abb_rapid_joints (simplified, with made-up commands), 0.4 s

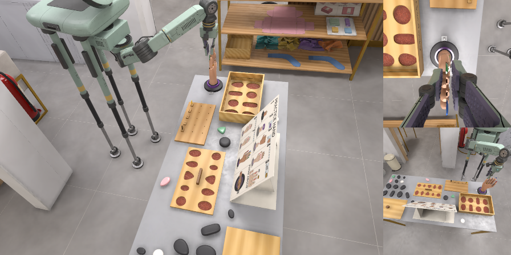R joints 33 120 -76 78 -61 109 132, 723 112 276, -3 -1 -100, -98 -21 3, 13. Torso joints 610. Base. Camera 1274 -1027 1125, -36 55 -75, 89 44 -10
MoveAbsJ [32.8,119.7,-75.8,78.0,-61.5,109.5,131.6], v10, fine, tool0;
g_MoveTo 13.0;
Set_torso [609.6];
Set_base [0.0,0.0,0.0];

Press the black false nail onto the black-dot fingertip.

MoveAbsJ [39.0,119.8,-73.8,79.1,-61.3,110.8,127.4], v150, fine, tool0;
g_MoveTo 16.0;
Set_base [0.0,-0.1,0.0];
